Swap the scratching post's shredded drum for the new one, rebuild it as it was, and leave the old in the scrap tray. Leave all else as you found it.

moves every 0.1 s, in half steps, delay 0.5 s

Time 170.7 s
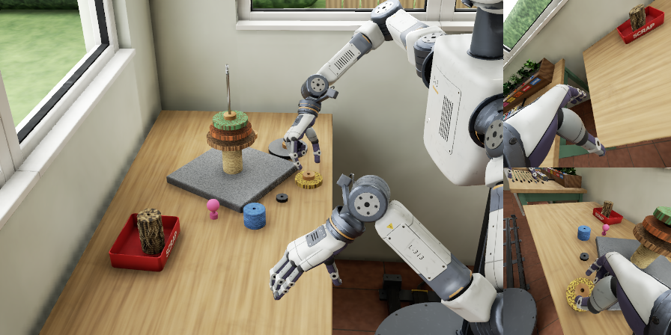C531 R532724634526588461417500444030t515516625i515578625m506543574r490540566l479539560e599645709 L520698478500600500599500510096t515512623i521394624m504394625r487393622l472396602e605697450

Rt501514496i502486496m500500497r500500497l500500498
Rt502523493i504477493l501500497
Rt502524492i503477492m500500497r500500497
Rt502524493i503476492m500500497r500500497l501501497
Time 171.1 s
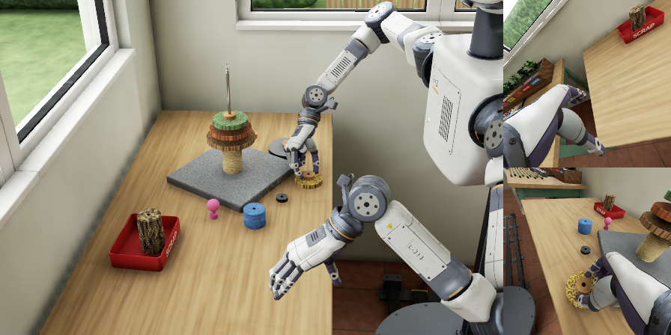C531 R533731634526588461417500444019t515523625i515571625m506543574r490540566l479539560e595646708 L520698479500600500599500510096t515512623i521394624m504394625r487393622l472396602e605697450

R500494500m500500497r500500497
R500482500m500500497r500500497l500500498
R498462499t503524492m500500497r500500497l500500498
R496442500
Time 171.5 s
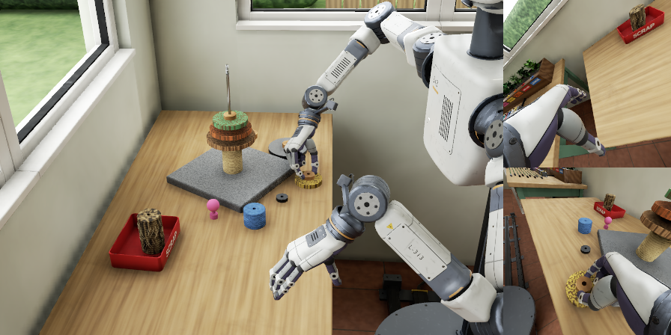C531 R533731634526588461417500444015t515526624i516568625m506543571r490540564l479539557e594646708 L520698479500600500599500510096t515512623i521394624m504394625r487393622l472396602e605697450

R487418502500504500500m500500497r500501497l500501498
R475402506500512500500
R464392509500520500500
R457390509500524500500m500501498r499501499l500501499
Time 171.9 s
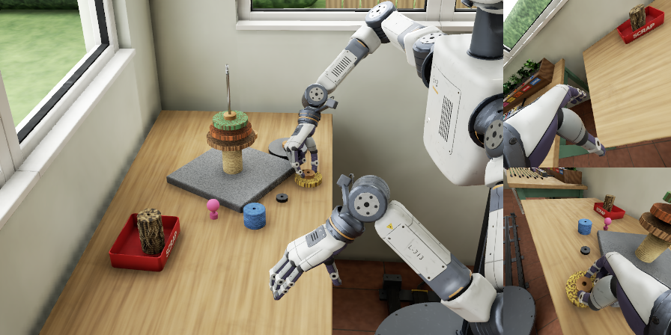C531 R533730634526588461417500444014t515526624i515568625m506543568r490540561l479540555e595646708 L520698479500600500599500510096t515512623i521394624m504394625r487393622l472396602e605697450

R450390510500524500500
R448392509500524500500
R447394510500526500500m500501499r500502499l500501499
R449394511500526500500
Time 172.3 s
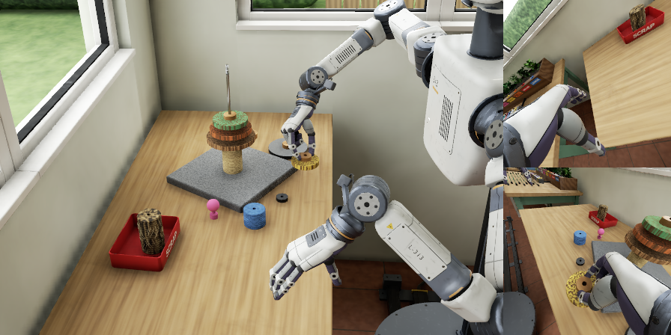C531 R529713634524588460415500448014t515526624i515568625m506543565r490541557l479540552e601644709 L520698479500600500599500510096t515512623i521394624m504394625r487393622l472396602e605697450

R450392510498524499500
R450392510498524499500
R448394509500524500500
R448396509500522500500
